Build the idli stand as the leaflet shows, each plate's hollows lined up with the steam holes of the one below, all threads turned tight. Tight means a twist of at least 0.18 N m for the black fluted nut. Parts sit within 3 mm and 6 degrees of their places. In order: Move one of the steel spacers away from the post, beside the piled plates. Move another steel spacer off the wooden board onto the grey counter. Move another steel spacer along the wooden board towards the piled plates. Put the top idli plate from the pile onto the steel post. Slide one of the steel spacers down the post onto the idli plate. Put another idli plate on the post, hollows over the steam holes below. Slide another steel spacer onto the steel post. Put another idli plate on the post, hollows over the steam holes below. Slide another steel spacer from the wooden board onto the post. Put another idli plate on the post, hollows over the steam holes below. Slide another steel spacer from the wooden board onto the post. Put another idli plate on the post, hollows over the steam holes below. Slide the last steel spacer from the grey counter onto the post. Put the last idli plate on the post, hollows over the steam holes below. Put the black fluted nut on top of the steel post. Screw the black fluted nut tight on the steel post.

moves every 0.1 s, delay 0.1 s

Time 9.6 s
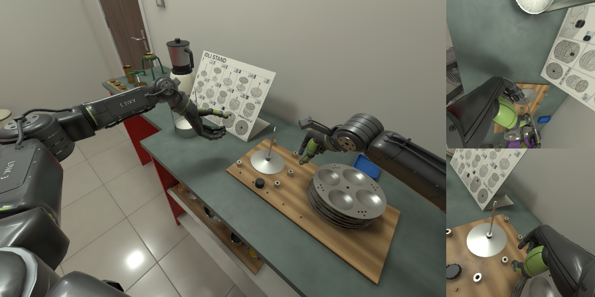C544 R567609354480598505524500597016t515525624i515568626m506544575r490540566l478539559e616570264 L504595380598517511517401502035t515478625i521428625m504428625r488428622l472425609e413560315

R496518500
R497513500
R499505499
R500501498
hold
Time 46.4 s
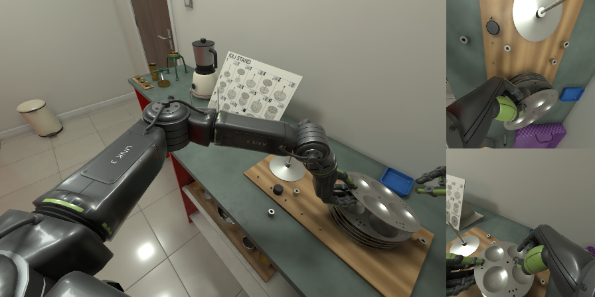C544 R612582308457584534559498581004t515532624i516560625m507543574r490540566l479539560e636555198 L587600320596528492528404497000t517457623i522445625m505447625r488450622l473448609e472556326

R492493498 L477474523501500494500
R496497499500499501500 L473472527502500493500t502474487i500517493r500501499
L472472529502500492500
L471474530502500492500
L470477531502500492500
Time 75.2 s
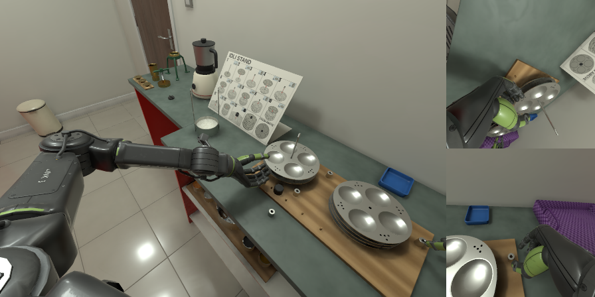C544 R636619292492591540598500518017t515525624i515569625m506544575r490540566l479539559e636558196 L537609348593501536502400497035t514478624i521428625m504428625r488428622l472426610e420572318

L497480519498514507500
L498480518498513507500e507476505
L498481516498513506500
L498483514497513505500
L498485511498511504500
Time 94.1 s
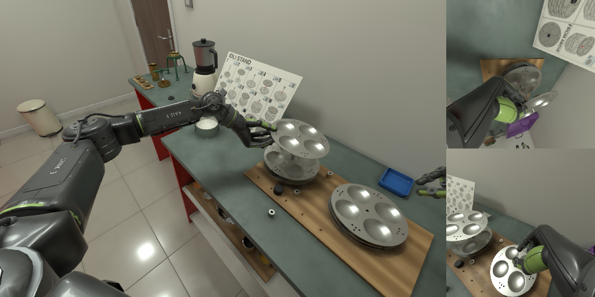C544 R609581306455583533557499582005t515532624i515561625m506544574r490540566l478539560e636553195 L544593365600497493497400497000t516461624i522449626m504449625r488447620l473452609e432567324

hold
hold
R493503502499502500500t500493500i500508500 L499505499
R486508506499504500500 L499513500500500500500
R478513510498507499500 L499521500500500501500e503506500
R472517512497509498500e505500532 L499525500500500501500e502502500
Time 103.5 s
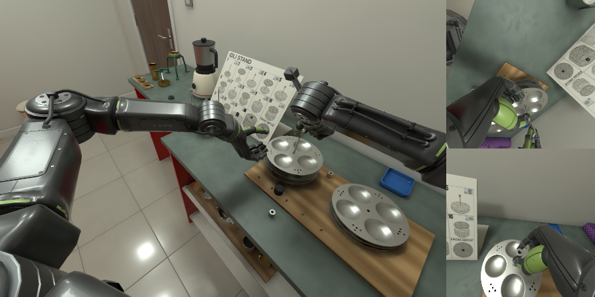C544 R564591361486591538594499535004t515534624i516561625m507545562r489543556l478542551e601554279 L535596360589517542516402507035t515478624i521428625m504428625r488428621l473426609e426551322

R500528499
R501529498
R501525498 L501499497
R501519498 L505500491
R500512499t502508498i501492498 L510502484499499501500
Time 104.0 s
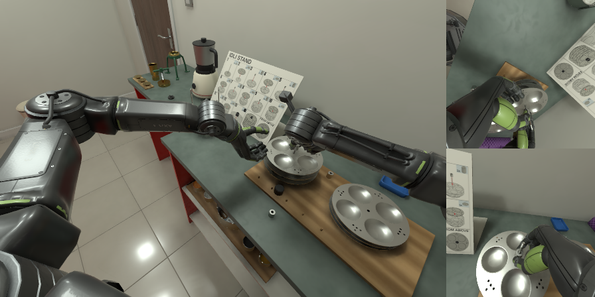C544 R564605361486591538594499535005t515534624i516561625m507545562r489543556l478542551e601560279 L535596360589517542516402507035t515478624i521428625m504428625r488428621l473426609e426551322

R500506499t500503499i500497499 L516504475
R501500497t500499500i500501500 L522506467499500501500
R504496490t500497500i500503500 L526508460498500501500
R507492483t500495500i500505500 L528508457498500501500e532504508
R510485478t500493500i500506500m500499505r500498503l501498502 L528508455498499501500
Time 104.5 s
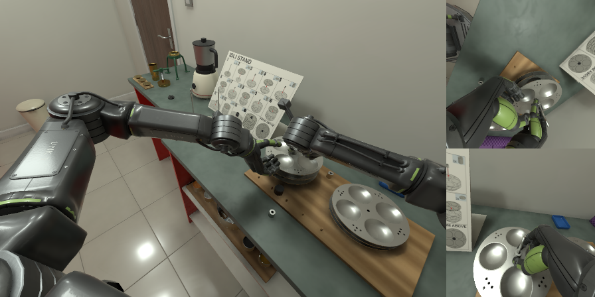C544 R565608360486591538594499535007t516532624i516563625m507545562r489543556l478542551e602563278 L545599346588520542517402510035t515478624i521428625m504428625r488428621l473426609e435554325

R515480476501500499500i499504500m500499506r500499503l500499503e521487485 L529509455498499502500
R528485476501499497500m500500507r500498506l501498506 L528509455
R541493477501498496500m500500506r500499503 L528508456499500501500
R547499478502498495500m499500505r500500502l500500502 L528509455498500501500
R548501478502498494500t500505500i500495500m499500504r500499504l500500503e530498463 L529509456498500501500e547509495
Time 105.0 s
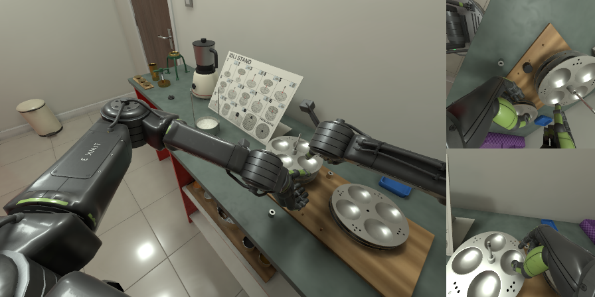C544 R578602349489591540593495536016t515525624i515569625m507544570r490541562l479539557e615559268 L560605322587523543520403513035t515478624i521428625m504428625r488428621l473426609e456558328

R548501478502498494500t500504500e528497462 L528509457498499502500e548509491
R548501479503498494500t499504500i500495500m500500501e525498460 L527509459498499502500e547509488
R547502479503498494500t499503500i500496500e522500459 L526510468e539510487
R547501479502498494500t500503500i500497500e519500458 L524512480499500500500e530510488
R546502480502498494500i500497499e516500458 L519510492
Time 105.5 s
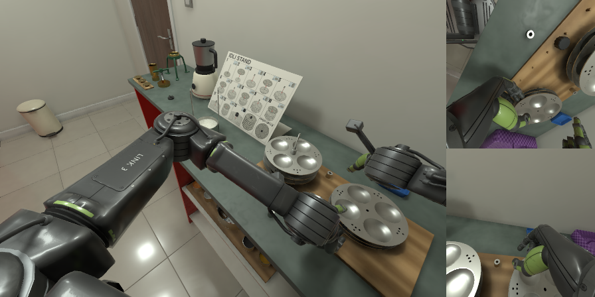C544 R604603338497590544590483539009t515530624i515563625m506544574r490540566l478539559e630558246 L575611301586527543522404516035t515478624i521428625m504428625r488428621l473426609e480564323

R543505481502498494500t501506499i501493498m500500498r500500498l501500498e512502461 L512508501
R534512485502499496500t500501500i500498500m501500500r501500500l501500500e508505469 L505504504
R523519490501499497500t500504499i500496499m500500499r500500499l501500499e504506481
R510521494t500498501i500503501m500500501r500500501l500500501
R502516498
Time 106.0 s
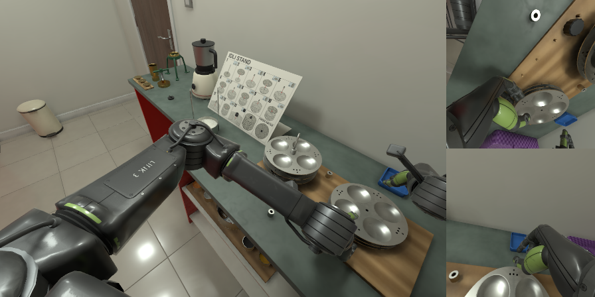C544 R626610330504588547587474542001t515535624i516557624m506544573r490540565l479539559e635560228 L582615301586527543522404517035t515478624i521428625m504428625r488428621l473426609e486566321

R499508500t500498501r500500501
hold
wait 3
R498498499
R497498500
hold
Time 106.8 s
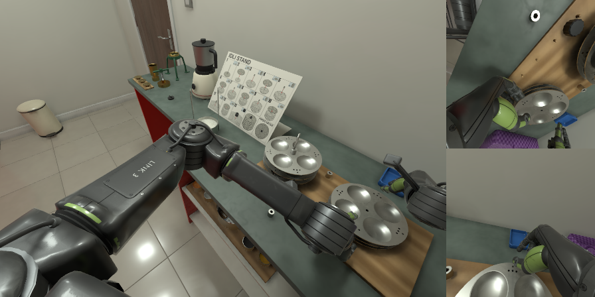C544 R626614330504588547587474542004t515533625i516560625m506544574r490540566l479539559e635561229 L582615301586527543522404517035t515478624i521428625m504428625r488428621l473426609e486566321

hold
hold
R500505500 L499498500
R501511501 L499498502500501501500
R501513500
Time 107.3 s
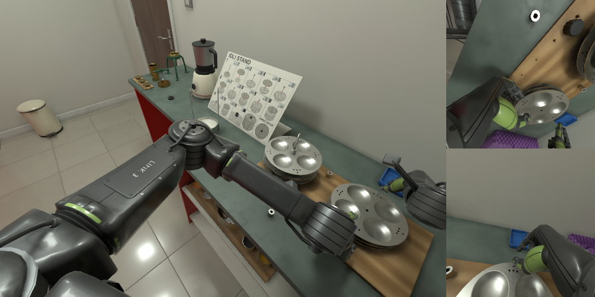C544 R626615330504588547587474541004t515533625i516560625m506544574r490540566l479539559e635562229 L582615301586527543522404517035t515478624i521428625m504428625r488428621l473426609e486566321

R500511499 L499499501500500500500
R499508499
R498507499i499501500
Rt499499500
R499501500t499497500
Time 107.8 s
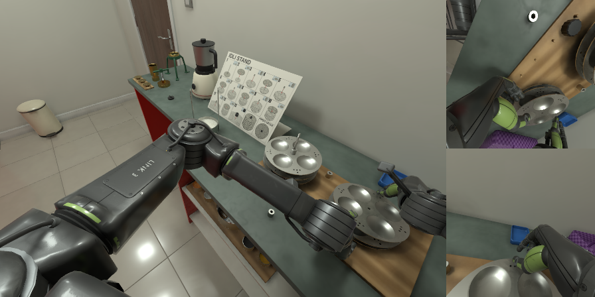C544 R627620330504588547587474541003t516535624i516560625m506544574r490540566l479539559e635564230 L582614301586528542523404517035t515478624i521428625m504428625r488428621l473426609e485566321

Rt498497500
Rt498497500
Rt498497501
Rt498496501 L504498502
L510498504
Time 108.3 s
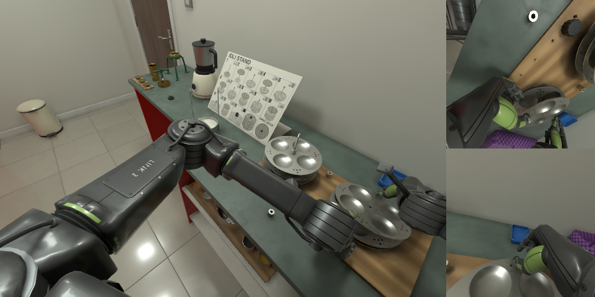C544 R627621330504588547587474541003t515534624i515561625m506544574r490540566l479539559e635565230 L582615301586528542523404517035t515478624i521428625m504428625r488428621l473426609e486566321

L513499506e506508496
Rt499496501 L513499506t500496500i500504500m500505500r500504500l500505500e507514494
L512499506e506515494
Rt499496501 L510498505500500499500i500504500m500505500r500504500l500505500e505511495
L505499503t500497500i500504500m500505500r500504500l500505500
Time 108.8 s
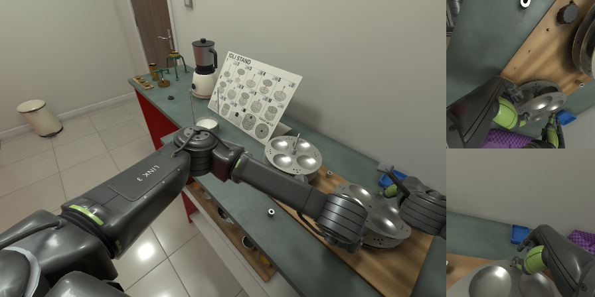C544 R627621330504588547587474541005t515533624i515561625m506544574r490540566l479539559e635564230 L589614304586528542523404517029t515476624i521431625m504432625r488431621l473429609e489570319

Li500504500m500505500r500504500l500505500
Lt500497500i500504500m500505500r500504500l500504500
R498497499 Li500504500m500505500r500504500l500504500
R499490500 Lt500497500i500504500m500505500r500504500l500504500
R500482500e502491497 Lt500497500i500504500m500505500r500504500l500504500
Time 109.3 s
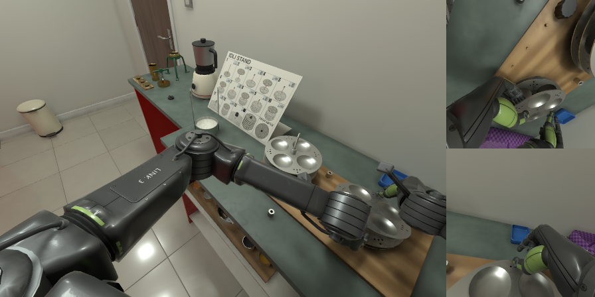C544 R627620330504588547587474542006t515532625i515561625m506544574r490540566l479539559e635564230 L591614305587527542522404517018t515472624i521438625m504440625r488438621l472437609e489571318

R497473495500496502500t500501500e504487487 Lt500497501i500504501m500499500r500504500l500504500
R492466488500492505500e505484477 Lt500497500i500504500r500504500l500504500
R487463481500488507500t501502499e505483468 Lt500496500i500506500r500504500l500504500
R484464477500485508500 Lt500495500i500507500r500505500l500504500
R483465475499484509500t500501500 Li500505500r500505500l500504500
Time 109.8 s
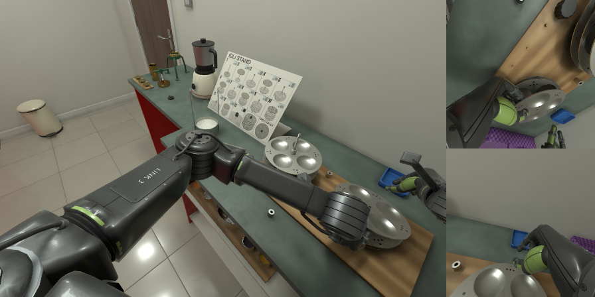C544 R623605324490588546583481553006t515532624i515561625m506544574r490540566l479539559e637556216 L590614305587527542522404517010t515467624i521444626m504440625r488444621l472443609e489571318

R482465476499484509500 L498497500t500495500i500500499r500504500
R481466476499484509500 L497491502t500495500r500503500
R482468477499485509500 L495483504501500499500t500495500
R484470480500487508500 L490476509503499497500t500495500r500500499
R486475482500489507500 L484471514504499495500t500495498i500505498m500502499r500501499
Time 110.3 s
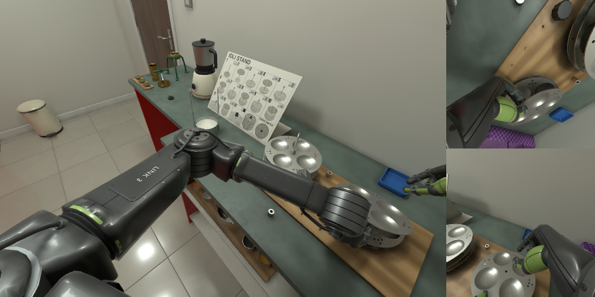C544 R613587311464585538566494575005t515532625i515561625m506544574r490540566l479539559e636553199 L589610307587526542521404516004t515460625i521444626m504439625r487448622l472447609e486569320

R489482487499491505500 L479467519505498493500t501485493i499512496m500505498r500502499
R493487492499494503500 L476465523506498492500t503475487i499517493m500507497r501503499
R496493496 L475463525507498492500t503473486i498517492m500506497r501503499
R498497498500499501500 L474464525507498492500t503474487i498517492r501504498
L472467527507498492500e463488509
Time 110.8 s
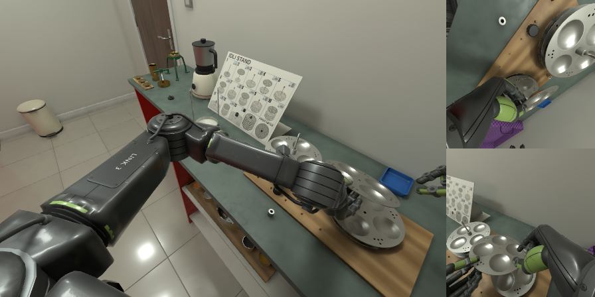C544 R609580306454583533557499582005t515532625i515561625m506544574r490540566l479539559e635553196 L578591319588510547508401506000t515458623i520445625m504445623r488448621l472447609e470562327

L470471529507498491500t503475488i499519492m500502500e459491507
L468477532507498491500i494516493e456499504
L466484534508499491500e453510500
L464490536508498492500i500519492r500501500
L464493535507498492500
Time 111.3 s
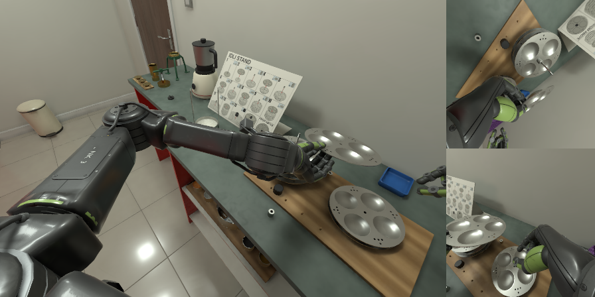C544 R609580306454582533557499582005t515532625i515561625m506544574r490540566l479539559e635553196 L561579336586490550493400493000t517458624i526447625m504446623r488448621l472447609e446563328

L469496531506499493500i493515493m500502499r501504498
L474497525505499494500r501507497
L480496519504499495500
L486497513503499496500t500473487i493516492r501505498e485502495
L493498506
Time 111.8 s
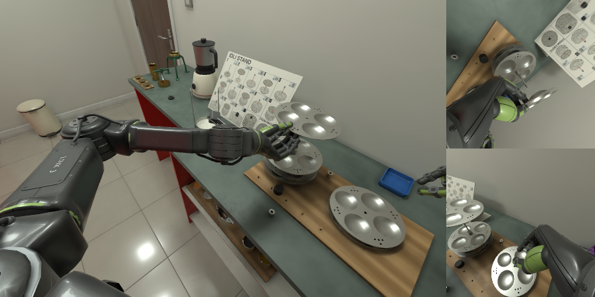C544 R610580306454582533557499582005t515532625i515561625m506544574r490540566l479539559e636553195 L547576350583477550483403484000t518459624i526447625m504446623r488448621l472447609e430566324

hold
hold
L499498499498501500500i492516492
L499496499497503501500
L499494499495505502500
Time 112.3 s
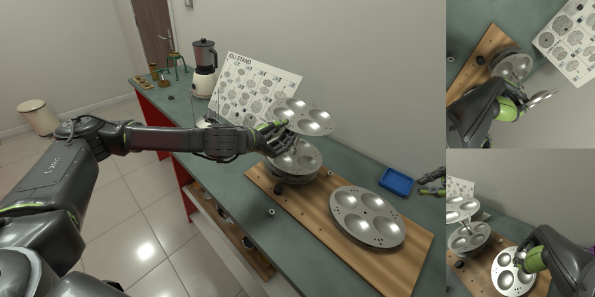C544 R610580306454582533557499582005t515532625i515561625m506544574r490540566l479539559e636553195 L546576351583476550482403485000t517459624i525448625m504446623r488447622l472447609e429565323

L499494499494506502500t505474487i501515493r500502499
L499493500493506502500
L499494500494506501500
L499494499495505501500
L499495499496504501500
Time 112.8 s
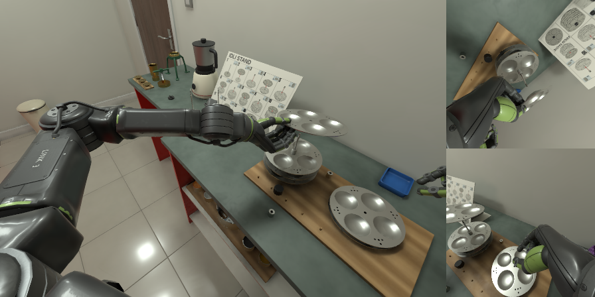C544 R610580306454582533557499582005t515532625i515561625m506544574r490540566l479539559e636553195 L547574351589485543485401498000t513458623i516445625m504446623r488449621l472447609e427557323

hold
Li503517493
hold
L498499499
hold
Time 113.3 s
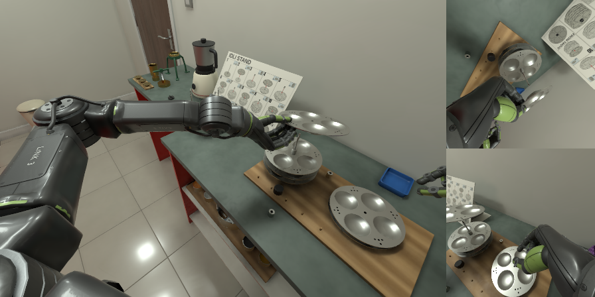C544 R610580306454582533557499582005t515532625i515561625m506544574r490540566l479539559e636553195 L547573351591487541486401501000t514458623i517445625m504446623r488449621l472447609e427555323

L498499499502498500500
L498499500505496501500
L498498500507494502500t506475488i503518492m500503498r500501500e506501502
L498497501508492502500
L498497501509492502500
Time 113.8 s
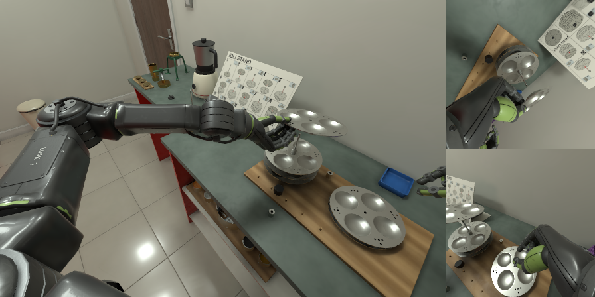C544 R610580306454583533557499582005t515532625i515561625m506544574r490540566l479539559e636553195 L547573351589487545488401494000t514458623i517445625m504446623r488449621l472447609e428556324

L497498501508492502500
L497498500506494502500
L498499500505496501500
L498499500503498500500
hold
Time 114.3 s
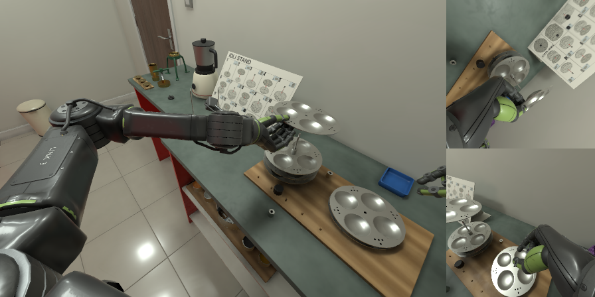C544 R610580306454582533557499582005t515532625i515561625m506544574r490540566l479539559e636553195 L546572352583484553493402480000t514458623i518445625m504446622r488449621l472447609e432558325

hold
hold
L499506499
L500514499
L500521498499500500500e501509500
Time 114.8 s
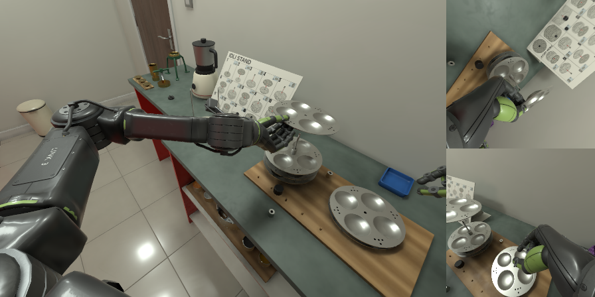C544 R610580306454582533557499582005t515532625i515561625m506544574r490540566l479539559e636553195 L546575352583483553494402480000t514458623i518445625m504446622r488449621l472447609e432560325

L499524498
L499524499499500500500
L499521499
L499517499i502519491m500502499
L498513499
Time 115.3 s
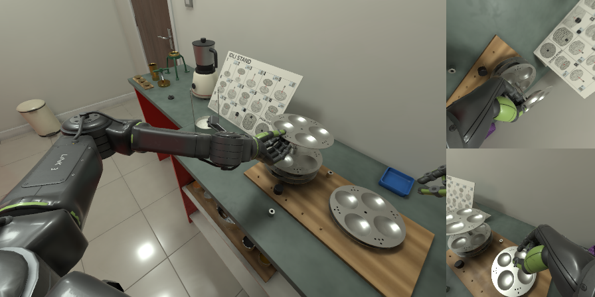C544 R610580306454582533557499582005t515532625i515561625m506544574r490540566l479539559e636553195 L546586352583485554494402481000t514458623i518445625m504446622r488449621l472447609e433565325

L498511500
L499509500
hold
L499500499
hold
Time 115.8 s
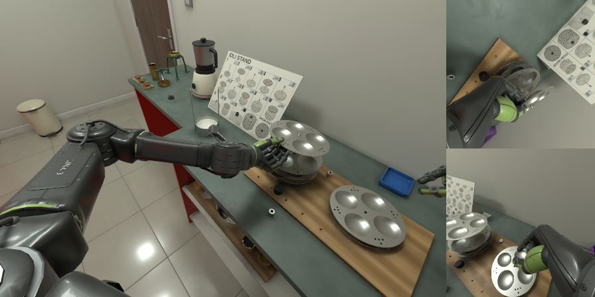C544 R610580306454582533557499582005t515532625i515561625m506544574r490540566l479539559e636553195 L546592352583485554494402481000t515458623i519446625m504446622r488449621l472447609e433569324

hold
R496503506500502499500t500492500i499508500 L498505499499499501500
R494509515499505498500 L498512499499499502500
R492516525497509498500i500506500 L499518500498500502500e503503500
R491521533496512497500 L499520500498500502500
R489525539496514497500e502497555 L499516500
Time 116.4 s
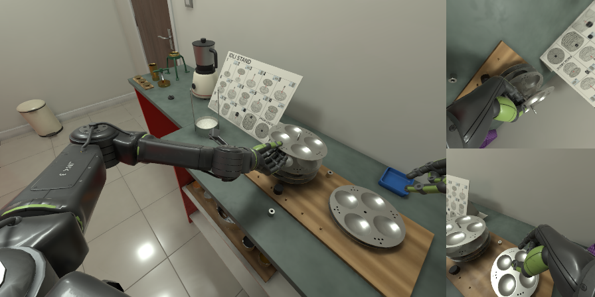C544 R608584312458584534563500578016t515525625i515568625m506544574r490540566l479539559e637552204 L546597352583488555497401483000t515458623i519446625m504446622r488449621l472447609e433571324

R487527542497515496500e498499561 L499512499500500501500t504481492i501515494m500501500r500501500
R487527543497515496500e492503565 Lt501493498i501505499
R487529543496515496500e486506566 Lt500501500i500499500m500499500r500499500l500499500
R488529542496516496500 Lt500503500i499497500m500497500r500497500l500496500
R489530540496515497500 Lt500504500i499494500m500494500r500496500l500494500
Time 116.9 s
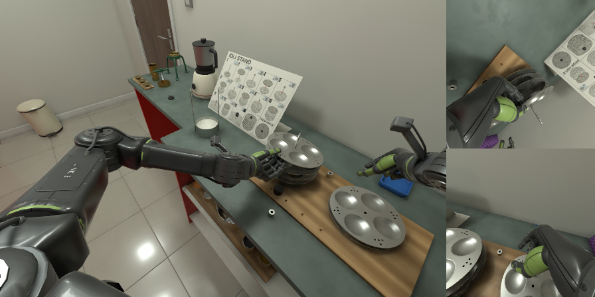C544 R602600335473589537581500558017t515525625i515568625m506544574r490540566l479539559e634553236 L546603352583490555499401484000t515460624i519445626m504446623r488448621l472447609e434573323

R491532529497511498500 Lt500509500i500492500m500491502r500493500l500490500
R494532517498507498500 L498499499i502494499m500491502r500492500
R498526507 L495499495i502498500m500492503r500493500l500494500
R500518501e495507507 L491499491m500493502
R500509498 L488499490r500498500
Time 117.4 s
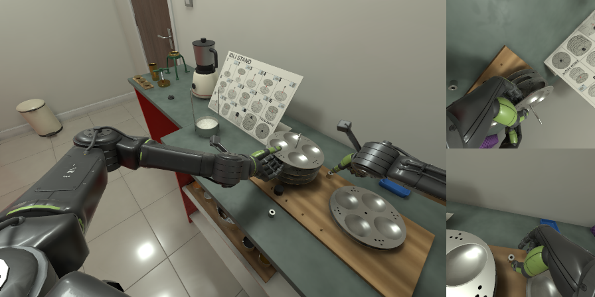C544 R599617349483592536590500543017t515525625i515568625m506544574r490540566l479539559e625561255 L545603351583490555498401484018t514469624i520436625m504435625r488439621l472435609e434573322

L487499491i501500500
R499499499 L488499492m500502500
L489499492t500507501i500493500m500498500r500492500l501493500e489505495
L489495491500501500500t500509501i500491500m500497500r500491500l501491500e489503495
L489491491499502501500i500493500e488497496
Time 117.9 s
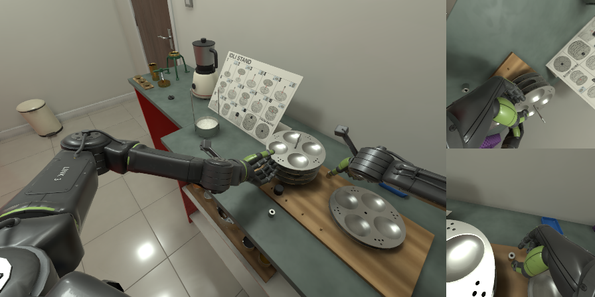C544 R599619349483592536590499543017t515525625i515568625m506544574r490540566l479539559e625561256 L539603347583490555498401484023t515471624i521435625m504431626r488435621l472432609e428574320

L491489492498506503500l500497500e488487498
L494491493497510504500e487478500
L496493494496513505500
L497493494495515506500
L497493494494516507500
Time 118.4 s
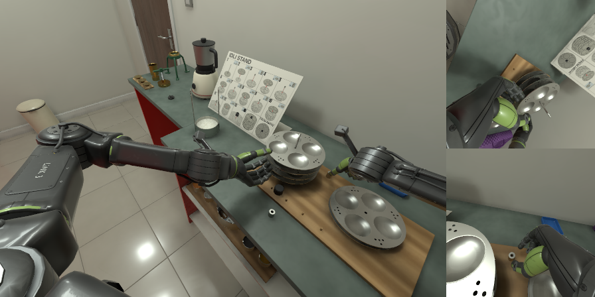C544 R599619349483592536590500543017t515525625i515568625m506544574r490540566l479539559e625561256 L536599342590497543502401489035t514478625i521428626m504428626r488428621l473425609e421566319

L498493494494516507500
L498493495495515506500
L498494495495515506500
L498495495496513506500e504481501
L499495495496511505500
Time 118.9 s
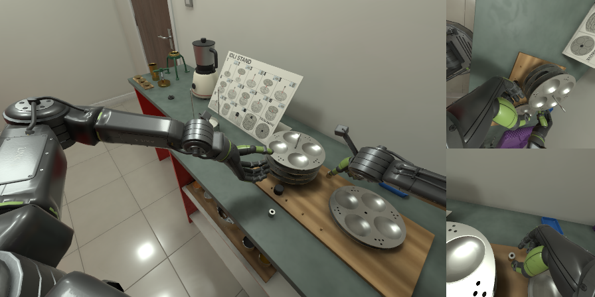C544 R599619349483592536590500543017t515525625i515568625m506544574r490540566l479539559e625561256 L535596339598512516512401497035t514478625i521428626m504428626r488428621l473425609e418552319

L500497496497509503500
L500497497498506502500
L499498497499503501500
hold
hold
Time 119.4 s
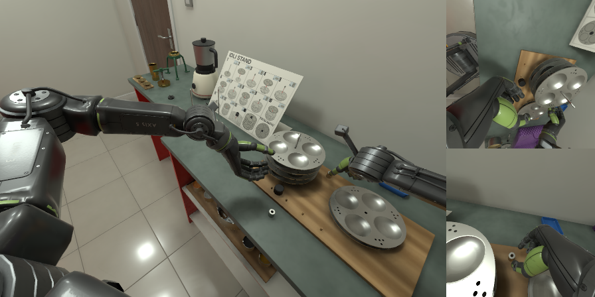C544 R599619349483592536590500543017t515525625i515568625m506544574r490540566l479539559e625561255 L534595337598517501517401500035t514478625i521428626m504428626r488428621l473425609e419549319

hold
hold
hold
R500499499 L500500499
R501500499
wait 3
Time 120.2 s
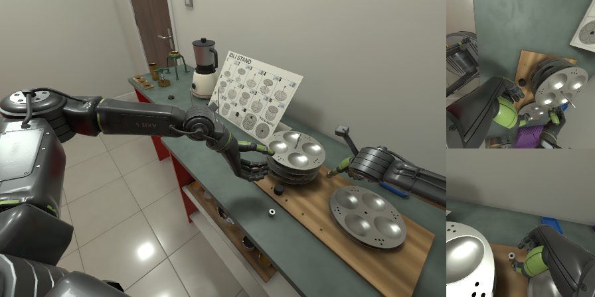C544 R600619349483592536590500543017t515525625i515568625m506544574r490540566l479539559e625561255 L535595337598517501517401500035t514478625i521428626m504428626r488428621l473425609e419549319

R499505501
R499511504
R498515506 L500499499
R498515506
R497512504
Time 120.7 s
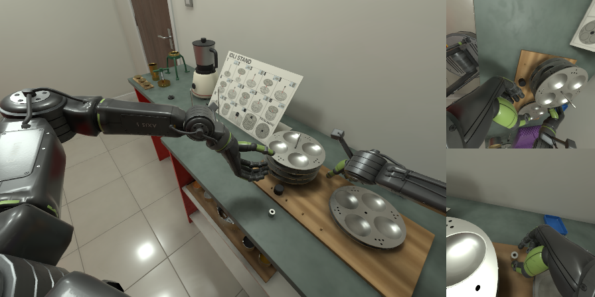C544 R599625351483592536590500543017t515525625i515568625m506544574r490540566l479539559e623564257 L535595337598517501517402500035t514478625i521428626m504428626r488428621l473425609e419549319

R498509502
R499505501
hold
hold
Rt501507500i500496500 L500499499
hold
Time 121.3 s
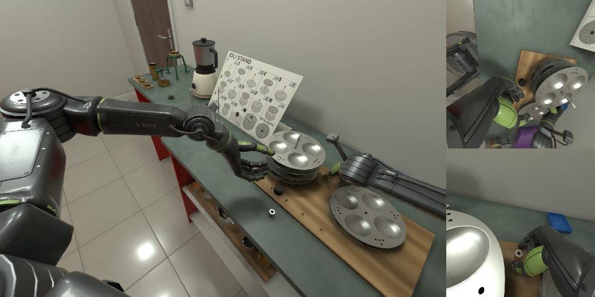C544 R599628352483592536590500543016t515525625i515568625m506544574r490540566l479539559e622566259 L535595337598517501517401500035t514478625i521428626m504428626r488428621l473425609e419549319

Rt500506500i500495500
Rt500505500i500495500
Rt499505500i500495500
Rt500505500i501495500
Rt500504499i500496499
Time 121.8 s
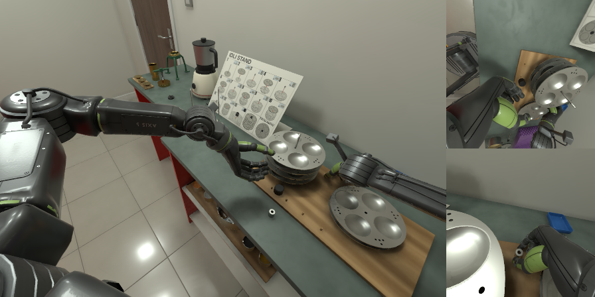C544 R599628352483592536590500543006t515533625i515563626m506544574r490540566l479539559e622566259 L535595337598517501517401500035t514478625i521428626m504428626r488428621l473425609e419549319

Rt501508497i501492497m500500498r500500498l500500498
R500498499t501512496i501488496m500500497r500500497l501500497
R501490499i502489496m500500497r500500497
R501480499t501513496i502488496m500500497r500500497l501501497e502488500
R498469499500501500500m500500497r500500497e501483502
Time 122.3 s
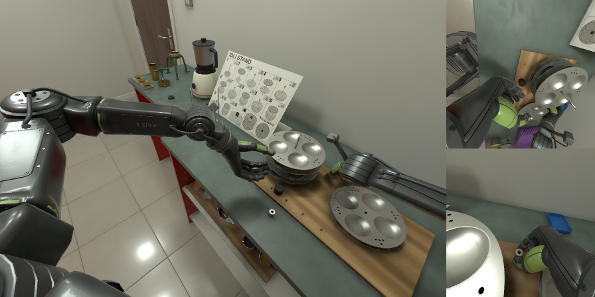C544 R599626352483592536590500543004t515534625i515561625m507544571r490540563l479539557e622564258 L535595337598517501517402500035t514478625i521428626m504428626r488428621l473425609e419549319

R494462499500502500500m500500497r500500497l500500498e500482503
R490455500500502500500m500500497r500500497l500500498e499479504
R486450501500502500500
R478450502500502500500m500500497r500501498l500501498
R471454503500503500500
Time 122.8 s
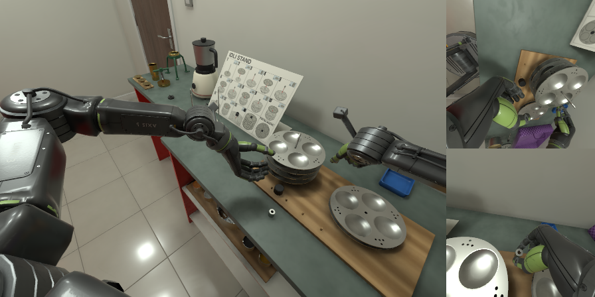C544 R594603353484591537592499540004t515534625i516561625m507544567r490540559l479540553e621553261 L535595337598517501517402500035t514478625i521428626m504428626r488428621l473425609e419549320

R464461504500503500500m500500497r500501498l500501498
R459467504500502500500e476483525
R459476504500502500500e475483523
R464482504500502500500i502489497m500501499r499502499
R473491502
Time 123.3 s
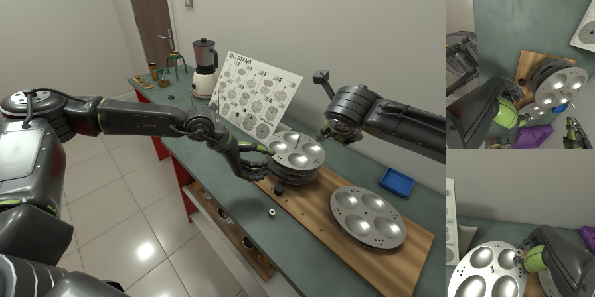C544 R574586355486591538593499536004t515534625i516561625m507544563r490541556l478541551e609544273 L535595337598517501517401500035t514478625i521428626m504428626r488428621l473425609e420549319

R481495501500501500500
R491499500
hold
hold
hold
